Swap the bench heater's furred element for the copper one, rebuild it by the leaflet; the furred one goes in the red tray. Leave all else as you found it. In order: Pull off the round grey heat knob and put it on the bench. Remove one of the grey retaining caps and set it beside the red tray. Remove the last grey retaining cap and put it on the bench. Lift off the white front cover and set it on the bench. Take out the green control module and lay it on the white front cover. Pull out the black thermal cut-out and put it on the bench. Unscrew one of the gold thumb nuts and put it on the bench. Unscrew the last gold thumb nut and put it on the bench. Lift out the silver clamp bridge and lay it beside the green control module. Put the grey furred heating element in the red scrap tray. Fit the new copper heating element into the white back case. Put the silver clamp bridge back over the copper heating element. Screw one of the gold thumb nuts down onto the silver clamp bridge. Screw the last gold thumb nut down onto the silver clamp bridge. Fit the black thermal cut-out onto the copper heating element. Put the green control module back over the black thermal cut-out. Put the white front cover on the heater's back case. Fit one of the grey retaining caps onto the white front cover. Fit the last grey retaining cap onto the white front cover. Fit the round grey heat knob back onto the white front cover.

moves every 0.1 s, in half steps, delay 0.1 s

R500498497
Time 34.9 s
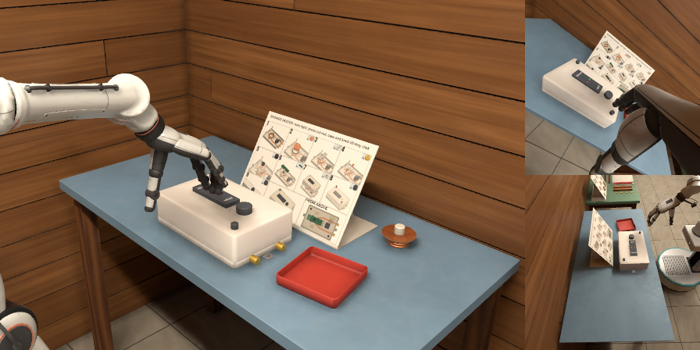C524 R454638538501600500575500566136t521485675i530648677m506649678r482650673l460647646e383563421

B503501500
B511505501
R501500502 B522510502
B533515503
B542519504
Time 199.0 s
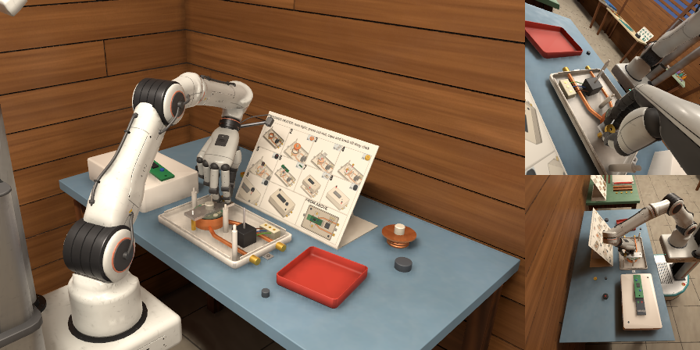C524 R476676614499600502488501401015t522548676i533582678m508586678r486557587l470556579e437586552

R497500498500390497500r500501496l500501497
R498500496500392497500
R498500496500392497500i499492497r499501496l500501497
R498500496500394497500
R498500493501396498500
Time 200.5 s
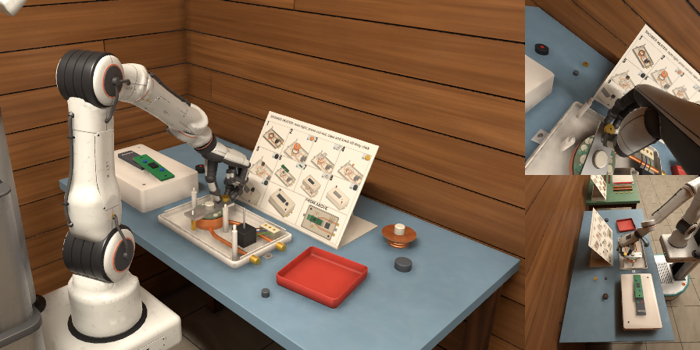C524 R475676614500600500575500566020t524545676i534585678m508588677r486559581l468558573e419563504

Rt497492500i499509500r500499505
R501500498t497493500i500505500
R500500500500508500500m501501500r500499507l501498504
R500500497500532500500l501498504
R501498498500552500500i500499501r500500506l501499504
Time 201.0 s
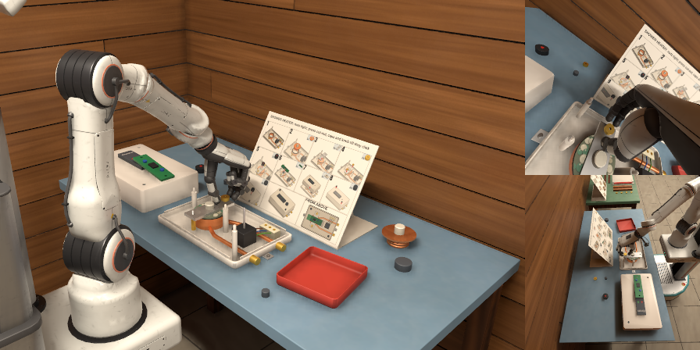C524 R475676614500600500578500562036t520537676i533594677m509593677r486557589l470555580e419563505

R500496500501562498500t500500501
R502496501498572499500t501502500r500500502l500501502
R500496500498584499500t501504500l500501502
R499496502498594499500
R500496500497600500500
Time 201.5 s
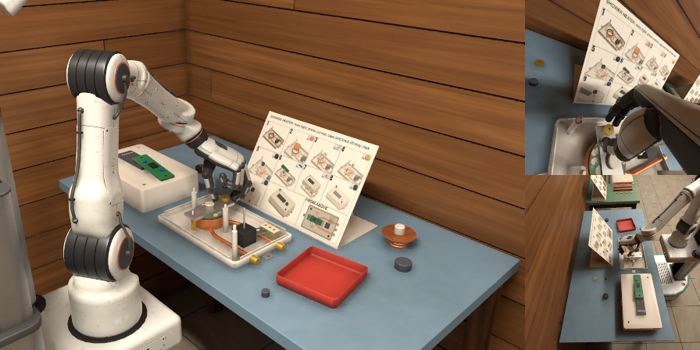C524 R475675614500600502600500498034t521538676i533593678m509593678r486557594l470555584e421566520

R502498501496604502500
R500500500496604502500
R500502500496606502500
R501502498496608502500
R501502498499610502500
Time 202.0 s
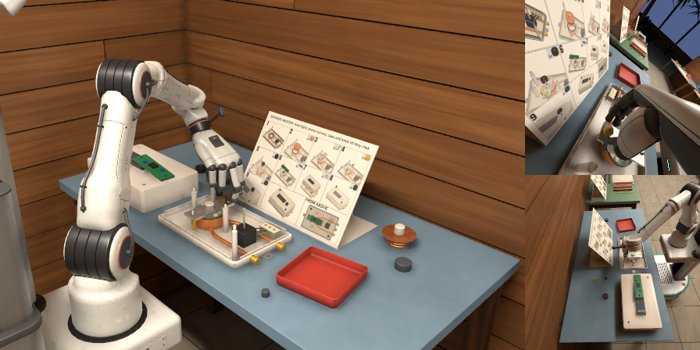C524 R475675614501600501552500414032t521540676i533593678m509593678r486557594l470556584e430579546

R500502500499608502500
R501502498500610503500
R501504498500608503500
R502502497500606503500t500504500i500494499m500496500
R500500497502598504500
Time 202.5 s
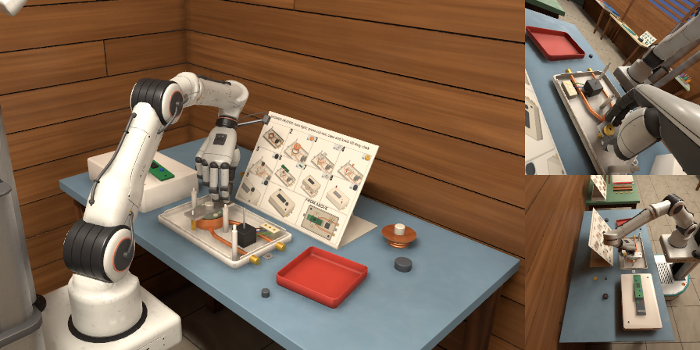C524 R476676614501600499453500412032t521540676i533593678m509593677r486557594l470556584e445591554

R501500496503590502500t500504500i500495500m500496500
R501498496503556502500t500504500i500496500m500496500
R501496498503520502500i500497500m500496500
Rt500504500i500496500m500496500
R501498498504496501500t500501500i500501500m500501500
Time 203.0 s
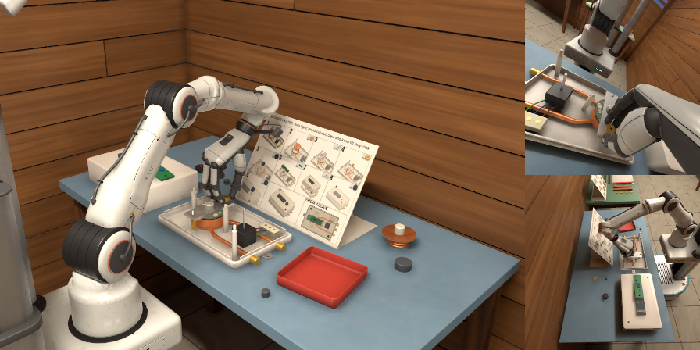C524 R476676614500600499414499448019t521546677i533585678m509587678r486557594l470556584e449589550

R500498497503462500500t500505499i500498499m499498499r500500499l501500499
R500498497503426500500t501511497i499495498m499494498r500500496l501500496
R497500500500406500500t501516495i499492498m499491497
R498498499498396499500m500492497r500500496l501501496
R498498499497392498500t500516495i499492498m500492497r499500496l501501496
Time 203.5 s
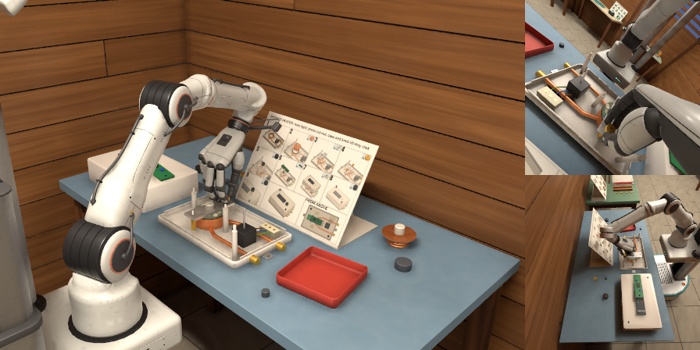C524 R476676614499600502456501410016t522548676i534584678m508586678r486557590l470556581e442589554

R497498498497390498500r499500496
R497498498500390497500r500501496l500501497
R498498496500392497500r500501496l500501497
R498498496500390497500
R498500496500392497500r500501496l500501497
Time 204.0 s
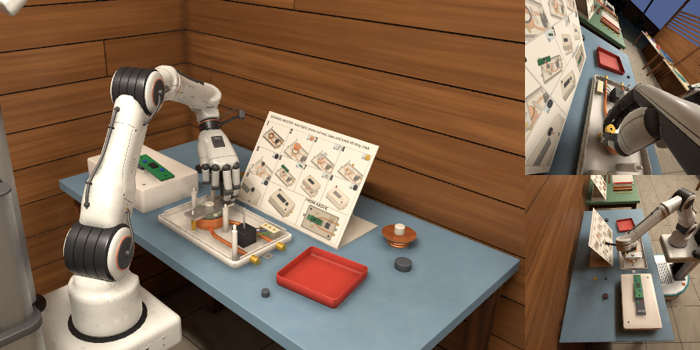C524 R476676614499600501556501417015t522547676i534582678m509585677r486558584l470558576e428576542

R499500494501394498500
R499500494501396498500
R498500493501400498500t499517495r499502498l500501499
R499500492501404498500
R500500493503410500500t499511497i499496499m500496499r500501499
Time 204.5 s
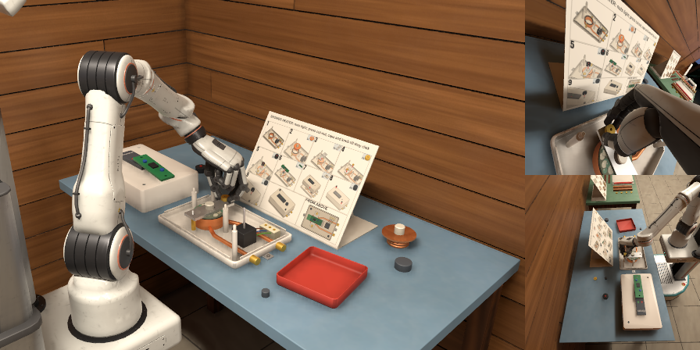C524 R475676614499600499600501501015t522547676i534582678m509585677r486559580l469559573e421565517

R500500493503422500500t500503500i500499500m500499500r500499501l500499500
R500500493503434500500t500499500i500501500m500501500r501499501
R500502493503440500500t500499500i500501500m500501500r500499501
R502500494503472500500t499498499i500502499m500502499
R502500494503522500500t499497500m500503500
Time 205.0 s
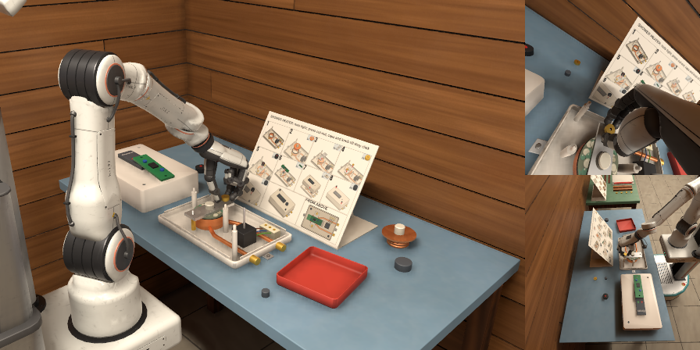C524 R475676614500600499579500562019t524545677i534585678m509586678r487558581l469558573e419563505

R500498497500554500500t498494500i499507500m500506500r500499503l501500502
R500496500500566500500t499493500i499508500l502497504
R502498501498578499500t499496500m500504500r500499508l501498507
R503498500498590499500t499500500i500502500r500499505l500499504
R502496501498596499500t500502500r500500504l500499503
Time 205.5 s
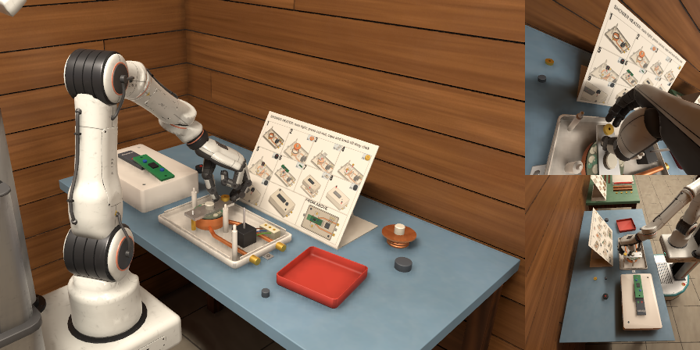C524 R475676614500600501600500509034t521538676i533594678m509593677r486557587l470556578e421565518

R500496500497602500500r500500503l500500502
R500500500497604500500l501500502
R500502500496606502500r499500503l501500502
R500502500496608502500r499500503l501500502
R500502500498610503500l500500503
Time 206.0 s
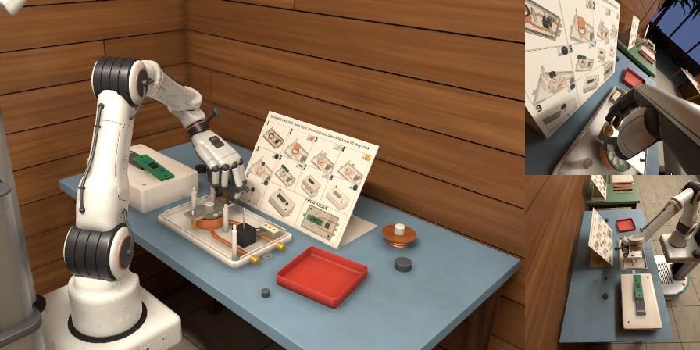C524 R476675614501600501562500422032t521540676i534593678m509593677r486557591l470556582e428577544

R500502500499608502500
R501504498499606502500
R501504498500610503500
R500504497502608504500
R501502496502602504500t500504500i500496500m500496500
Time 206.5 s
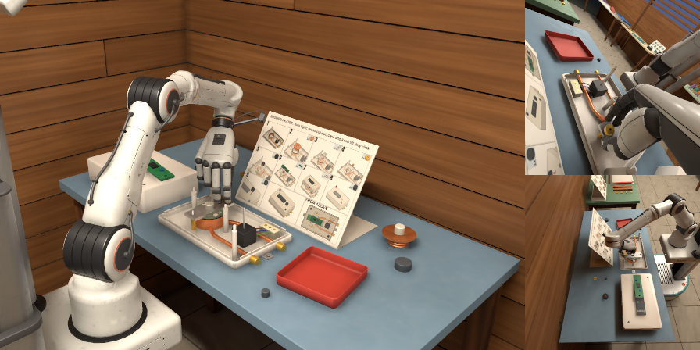C524 R476676614502600500464500407032t521540676i534593678m509593677r486557593l469556584e443590554

R501500496502596504500
R501498498503578502500t500504500i500496500m500496500
R501498498503542502500t500504500i500496500m500496500
Rt500504500i500496500m500496500
Rt500504500i500496500m500496500
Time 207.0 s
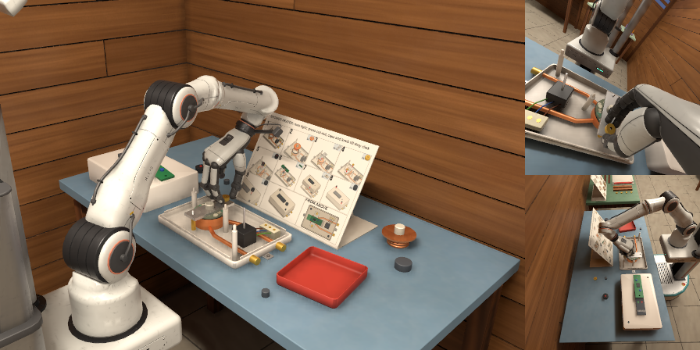C524 R476676614500600499414500448021t522545677i534588678m509588678r486557593l469556584e449589550

R500498497502484501500t500499500i500496500m500501500
R500498497502448501500t500504499i500499500m500498499
R498498499501416498500t501511497i499496499m500495498r500501497l501500497
R497498500501400498500t501518495i499494498m500492497r500500496l501501496
R498498499498394499500i499494497r500500496
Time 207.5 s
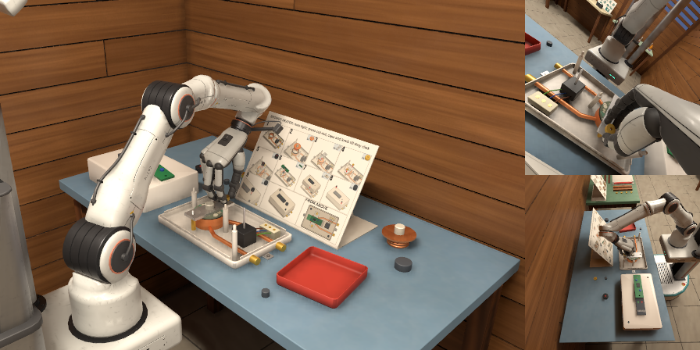C524 R476676614500600502446501416016t523548676i534585678m509586677r486557592l470556583e444589553

R500500497497390498500t500516495i499492497m500492497r500500496l501501496
R498498496498390496500i499493498r500501496
R499498494500392497500r500501496l501501497
R501498496500390497500t499517495r500501496l500501497
R501498496500390497500
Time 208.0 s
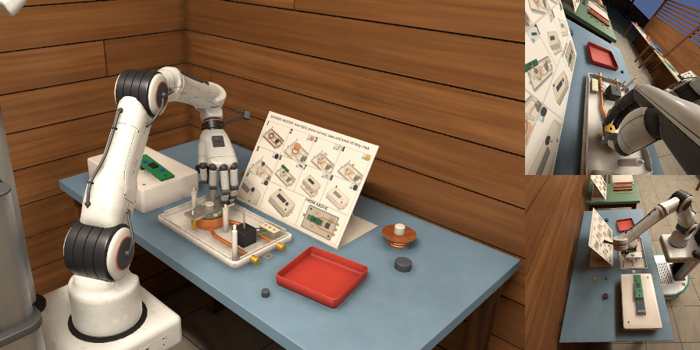C524 R475676614499600501544501410015t523548676i534583677m509584677r486558586l470558577e429578544

R501500496500390497500i499495499r500501496l500501497
R501500496500396497500
R499500494501398498500r500501497l500501497
R500500493503400500500
R502500494503406500500t499517495m499494498r499501499
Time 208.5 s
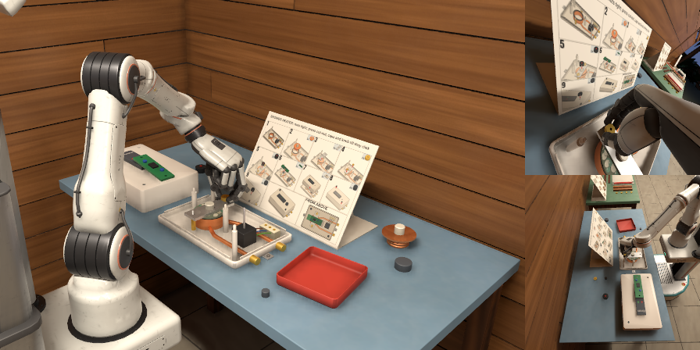C524 R475676614499600499600501490015t523548677i534583678m509584677r486559581l469559573e421566519

R502500494504416498500t499508498i499498499m500497499r500501500l500500501
R502500494504428498500t499500500i499500500m500501500r500500501
R501502496503436500500t500499500i500501500
R501502496503444500500t499498500i500501500m500502500
R501500496503466500500t499498500i500502500m500503500
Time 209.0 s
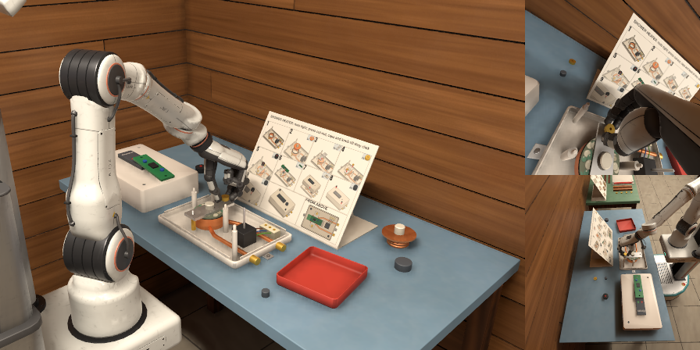C524 R475676614500600499581501558017t524546677i534584678m509585677r486559581l469559573e419563505

Rt499496500i500503500m500504500
Rt498493500i500509500m500508500r500498504l500499502
Rt498492500m500505501r500496505l501497507
R501500498t497493500i500505500r500499508l501498504
R501500498500504500500t498495500r500500506l502497505
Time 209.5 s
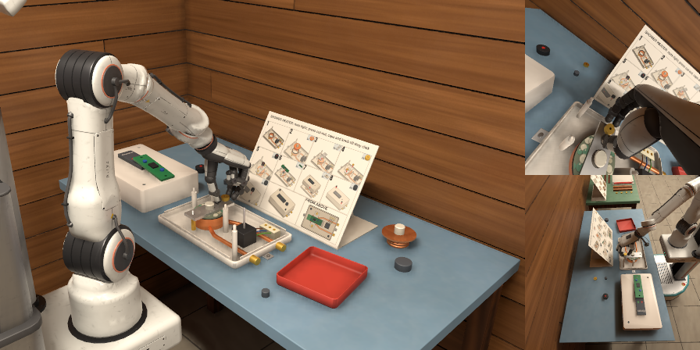C524 R475676614500600500575500566033t522539677i534594678m509593678r486556586l469557578e419563504

R500500497500526500500t498497500r500500504l501498504
R500498497500550500500r500500503
R500498500500560500500r500500502l500500503
R502496501498570499500t500501500r499501502
R502496501498582499500t501503500r499501502l500501502
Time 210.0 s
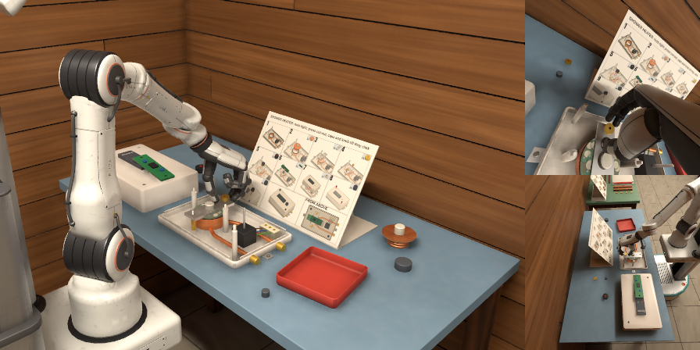C524 R475676613499600501594501534036t520536676i534594678m509593678r486556592l470555583e420564511

R500496500498592499500
R500498500496600499500t501503500
R502498501496604499500
R499500502497606500500
R500500500498608503500
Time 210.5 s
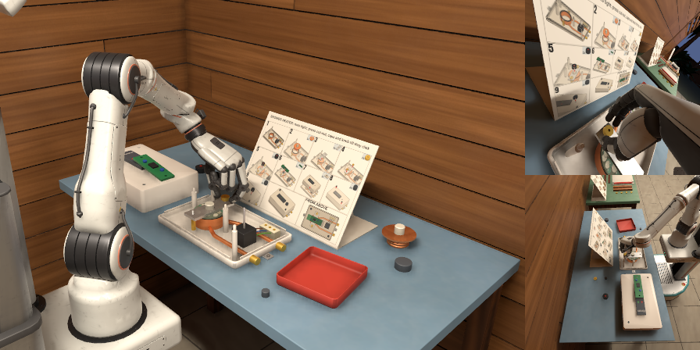C524 R476675614501600501584500446032t521540676i534594678m509593678r486557594l469556585e425572536

R501500498498610503500
R501502498498608503500
R500502500499606502500
R501502498499608502500
R501502498500610503500
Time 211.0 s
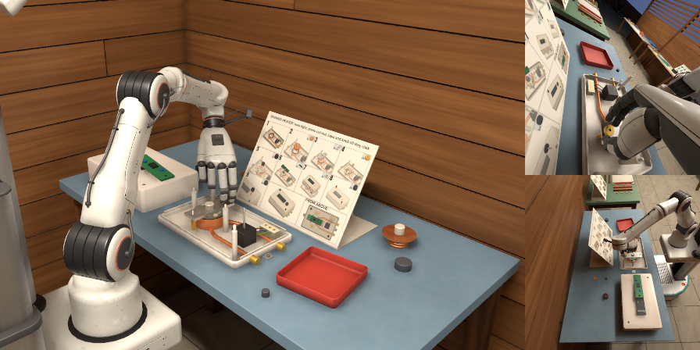C524 R476675614501600500497500400032t521540676i534594678m509593678r486557594l469556585e438587553

R502504497500608503500t500502500i500497500m500496500
R501502496500600503500t500504500i500495500m500495500
R500500497503592502500i500495500m500495500
R500498497503564502500t500504500i500495500m500495500
R501498498503526502500t500503500i500495500m500495500
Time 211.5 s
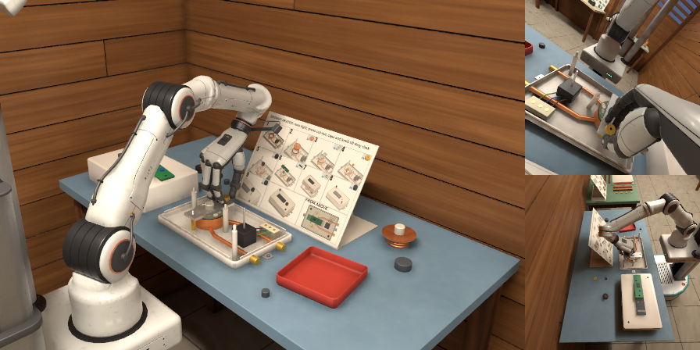C524 R476676614501600498418500443023t521544676i534589678m509588678r486557594l469556585e449589551

Rt500503500i500495500m500501500
R501498498504498501500t500504500i500495500m500502500
R500498497503470500500t500501500i500499500
R500498497501432498500t500504499i499497499m500495499r500500499l501500499
R498498499500408500500t501510497i499495498m500491497r500500496l501500496
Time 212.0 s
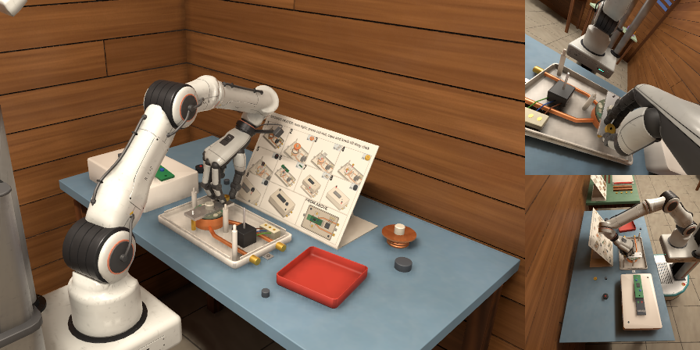C524 R476676614500600501424500435018t522546677i534584679m509588678r486557594l469556585e447590552

R498498499500398500500t501516495i498491497m500489496
R498498499498392499500r500500496l501501496
R498496499498390496500t500516495r500500496l501501496
R500496497498392496500r500501496
R498496496500392497500r500501496l500501497
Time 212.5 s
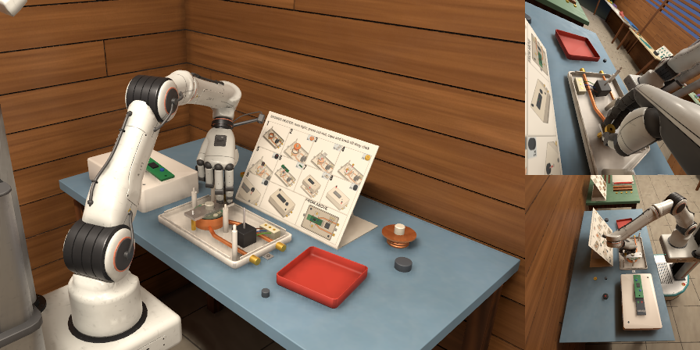C524 R476676614499600501512501401015t523547676i533583678m509585678r486557588l470557579e433583550

R498496496500392497500t500517495m499491497r500501496l500501497
R498496496500392497500
R499496494500392497500m499492497r500501496l500501497
R499496494501394498500
R499496494501398498500
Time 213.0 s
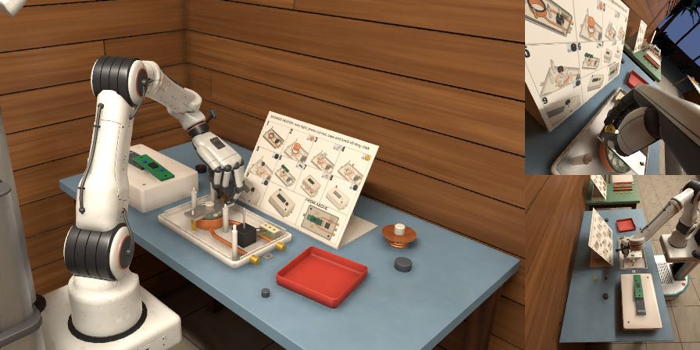C524 R476676614499600500591501459015t523547677i533582678m509584678r486558582l469558574e423569528

R499496494501402498500t499517495i499494498r499502498l500501498
R499496494503408500500
R500496493503418500500
R500496493503430500500
R500498493504438501500
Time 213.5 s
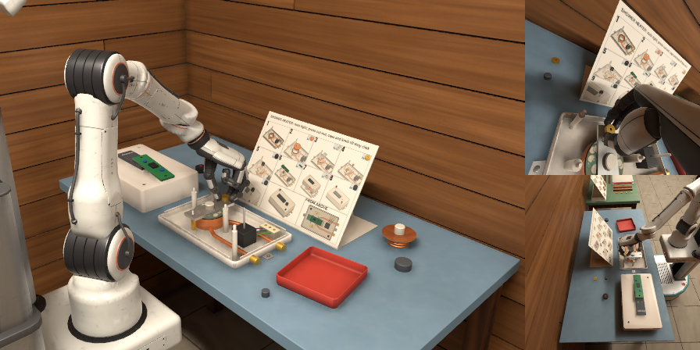C524 R475676614500600499590501543015t522547676i534582678m509585678r485560580l469560572e420563507

R502498494504448501500
R502496494503460500500
R502496494503468500500
R504498495503470500500
R504498495502472501500
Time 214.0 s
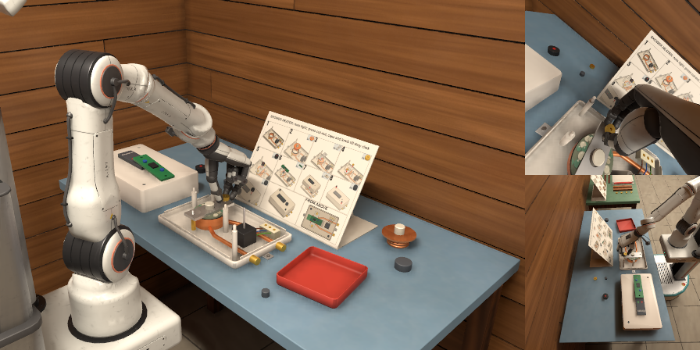C524 R475676614500600500564500577015t522548676i534583678m509585678r485560580l469560572e419563502

R504496495502472501500
R504496495502472501500
R504496495502476501500
R504496498501486498500
Rt498516495m500490496r500501499
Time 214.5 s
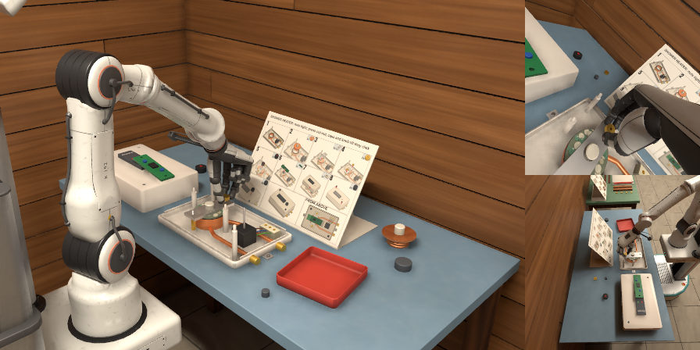C524 R475676614500600500543500590015t522548676i534583678m509586678r485560580l469560572e420563503

hold
R504498498502500501500
hold
hold
R502496497
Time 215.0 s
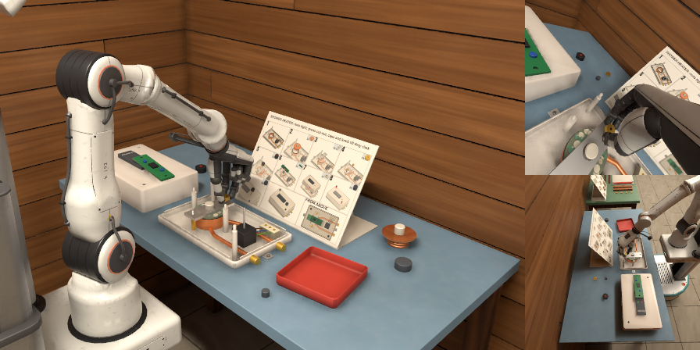C524 R475676614500600500543500590015t522548676i534583678m509586678r486561579l469560572e420563503

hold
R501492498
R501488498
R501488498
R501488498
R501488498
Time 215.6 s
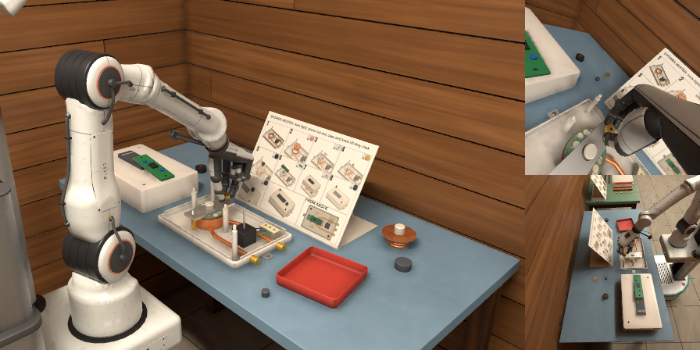C524 R475674614500600500543500590015t520548676i534582678m509586679r486561579l469560572e419563502

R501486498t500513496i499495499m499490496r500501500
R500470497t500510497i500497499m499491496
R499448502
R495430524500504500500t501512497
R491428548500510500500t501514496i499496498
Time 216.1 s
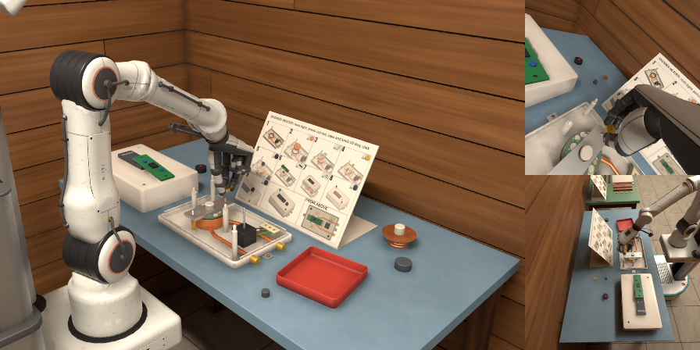C524 R475665614500600501543499590015t520548676i534582678m508585678r486561579l469560572e417563499

R488452572497520500500t502515495i498495498m500491496
R486480585497526500500t502516495i498494498m500490496
R482496597500530500500
R479500610501534498500
R479512614501534498500
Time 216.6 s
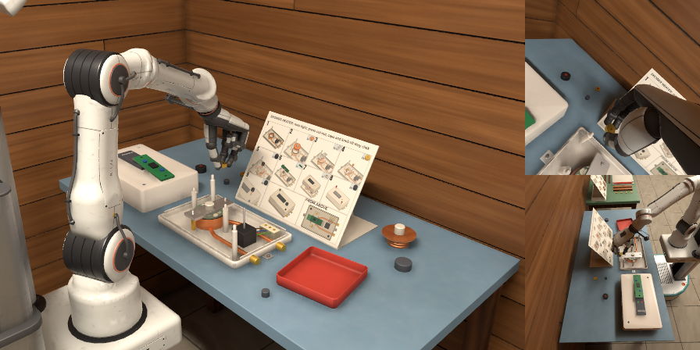C524 R471656637499600500563501578014t520548676i534582678m508585678r486561579l469560572e423565517

R479534610501530498500
R480554603501526498500
R481568598501528498500
R484570591502528497500
R486568585502526497500
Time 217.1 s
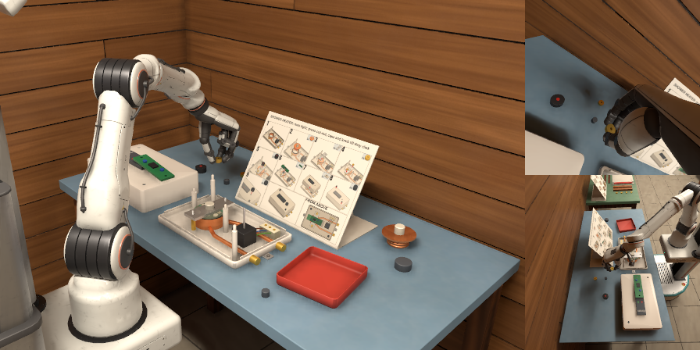C524 R466669666499600499583501556014t520548676i534582678m508585678r486561579l469560572e425580548

R485564576501524498500
R487558563503520500500
R492546544503512500500
R493536525503506500500
R496524512
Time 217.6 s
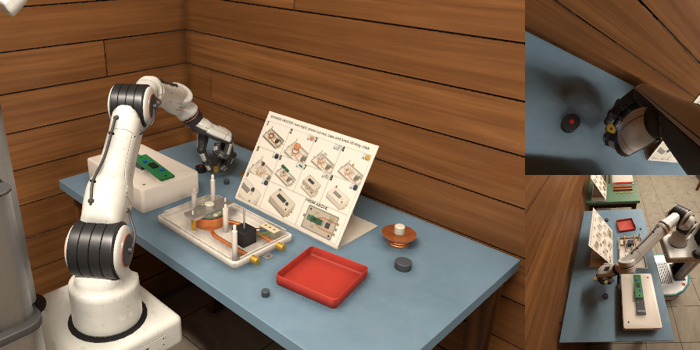C524 R463684684500600499591501540014t520548676i534582678m508585678r486561579l469560572e424597566

R500510503t502513496i499495499
R501500498t502510497i499496499m500492496
hold
hold
R500498497t501511497m500493497
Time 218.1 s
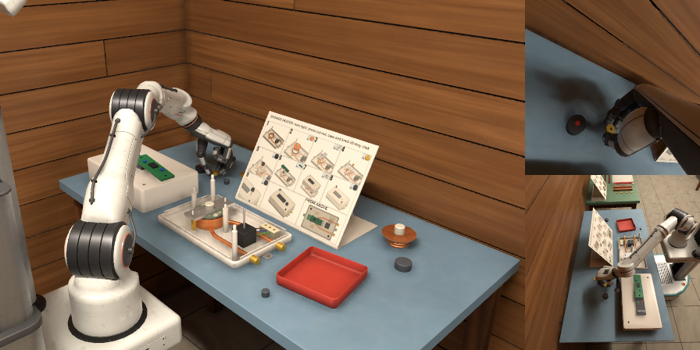C524 R462687685500600500592500540015t521548676i534582678m509585678r486561579l469560572e424598567

R498502499
R497504500
R498506499
R500506497
R501508496
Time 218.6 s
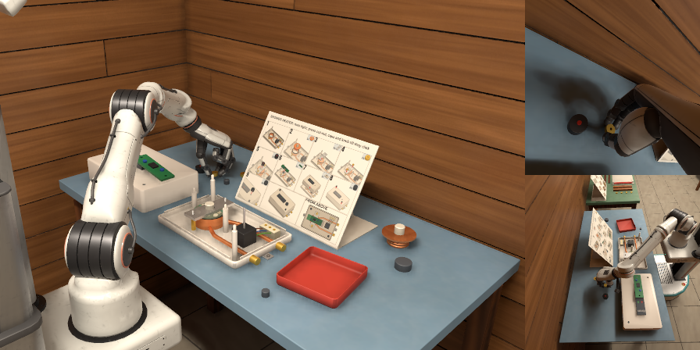C524 R462689685500600500592500540015t521548676i534582678m509585678r486561579l469560572e424599567

R500508497
R500508497
R500496497t501514496i499495499m500492497
hold
R500498497i499495498
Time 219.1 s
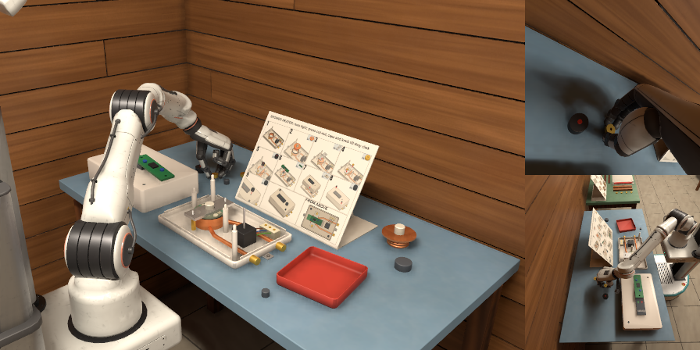C524 R462689685500600500592500540015t521548676i534582678m509585678r486561579l469560572e424599567

hold
hold
hold
Rt501508498i499497499m500495498
Rt500501500i500499500m500499500
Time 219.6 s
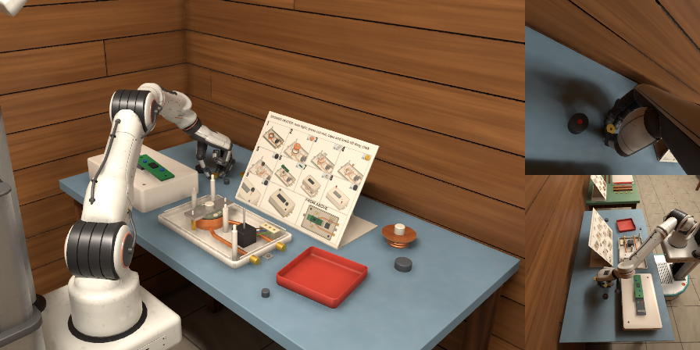C524 R462690685500600500592500540015t521548676i534582678m509585678r486561579l469560572e424599567

Rt500499500i500501500m500501500
Rt500499500i500502500m500502500
Rt500498500i500503500m500502500
Rt500498500i500503500m500503500
Rt500493500i500509500m500507500r500498503l501498503
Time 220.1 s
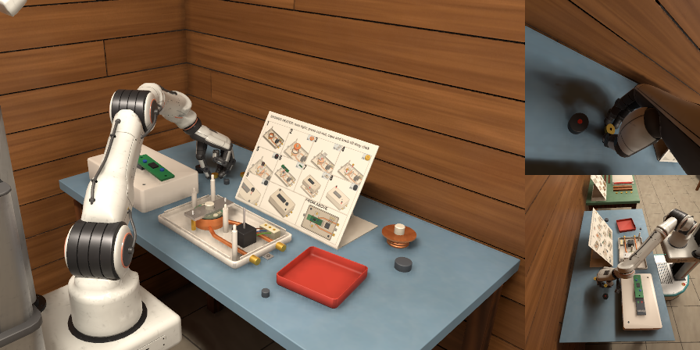C524 R462689685500600500592500540020t521545676i534585678m509587678r486561579l469560572e424599567

Rt500493500i500509500m500507500r500499505l500498505
Ri500506500m500504500r500497510l501497508
Rl501498507
Rt501500500r500500505l501500504
Rt501501500r500500503l501500502
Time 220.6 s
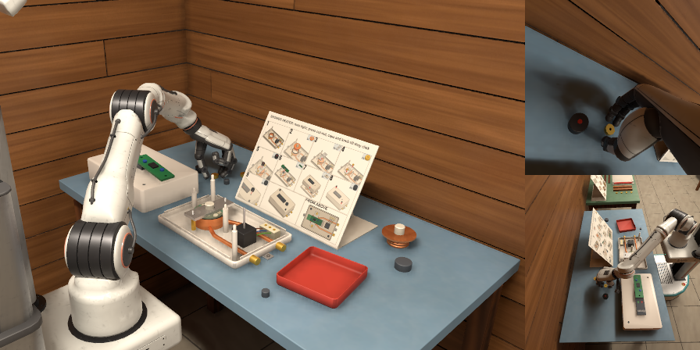C524 R462689685500600500592500540034t521538676i534594678m509594678r486558589l469556581e424599567

R500496497r500500503l500500502
R500494497t500501500l500500502
R500492497r500499502l500500502
hold
Rr500499501l501499501
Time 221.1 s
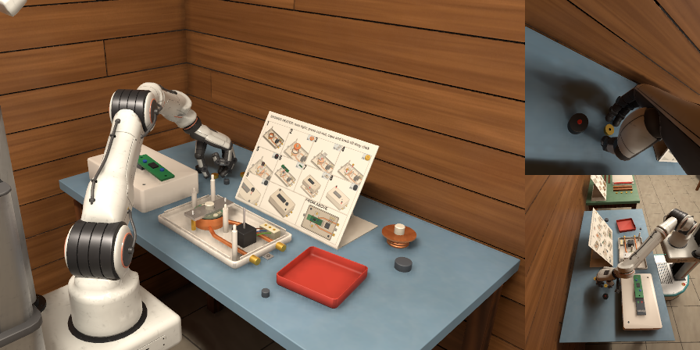C524 R462689685500600500592500540033t521539676i534594678m509594678r486557594l470556584e424598567

Rl501499501
hold
R501488498t500495500i499505500m500505500
R501466498t500489500i499510500m500510500
R498442486501504498500t500486500i500514500m500514500
R495424456501514498500
R493418430500524500500
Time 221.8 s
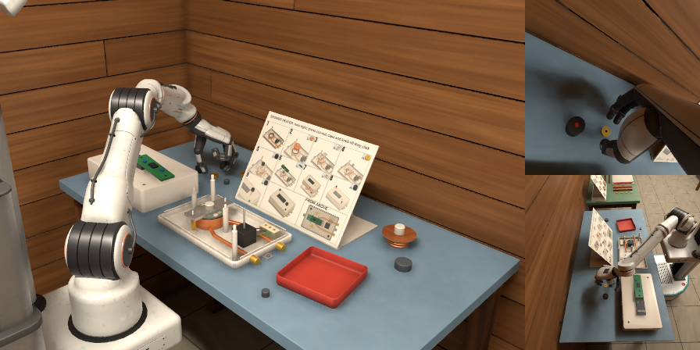C524 R462680683501600501593499538057t521528676i534606678m509606678r486557594l470555585e423593563

R492418414499532502500
R490426404497536500500
R490438394496540499500
R489450389496542499500
R488464383496540502500
